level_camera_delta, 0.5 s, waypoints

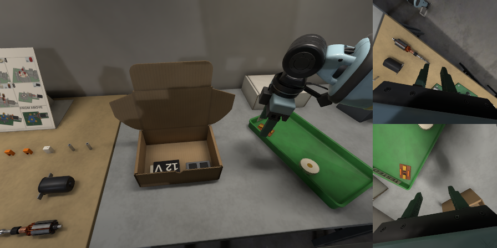R 233 357 346, -4 100 4, -31 3 -95, 65. L -484 329 32, -1 100 1, -87 0 -49, 30. Base. Head -5 46. Camera 499, 0 72 69, 100 0 0

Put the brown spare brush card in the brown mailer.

R591533583501552506511 L500500500 B500500500
